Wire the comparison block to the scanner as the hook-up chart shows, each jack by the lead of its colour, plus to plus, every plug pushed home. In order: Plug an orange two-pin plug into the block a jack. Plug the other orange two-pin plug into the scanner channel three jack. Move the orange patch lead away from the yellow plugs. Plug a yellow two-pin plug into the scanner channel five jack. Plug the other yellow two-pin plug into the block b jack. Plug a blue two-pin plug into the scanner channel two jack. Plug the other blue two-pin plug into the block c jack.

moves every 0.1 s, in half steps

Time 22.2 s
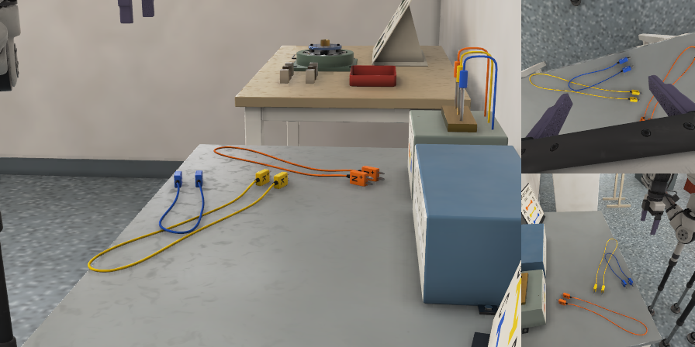C516 R445534608500600500516500599110e403505535

R500500500500500500460
R511508500500502500460
R530518505500506500460
R549530509501522504460
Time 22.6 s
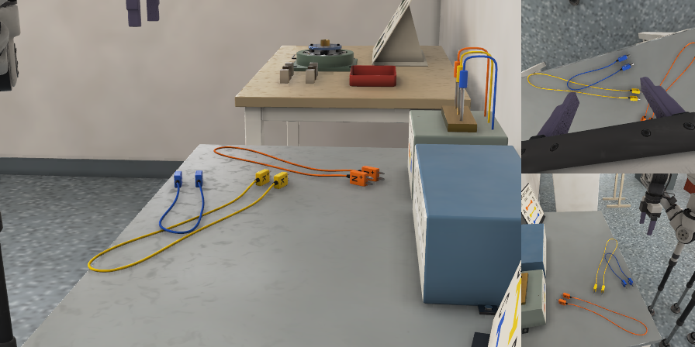C516 R449536609500600500519500598082e404505535

R565540514501542507460e547506516
R569544513502558509469e552514515
R563542512505566509500e549524509
R555536512507570507500e538522506
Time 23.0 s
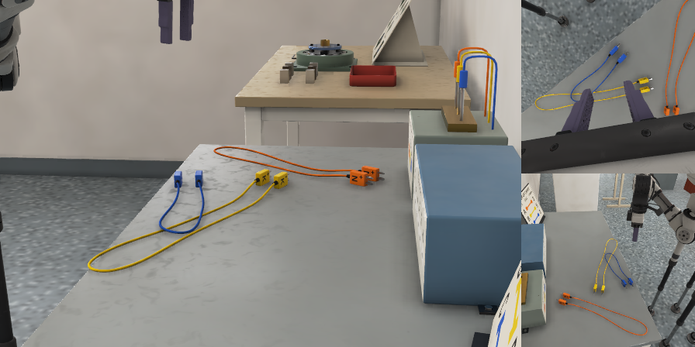C516 R463544611493600504558501581044e414507539

R552532512507570507500e538532503
R552532512508570506500e528524504
R555534512508568506500e527530500
R555534512510568505500e524530500
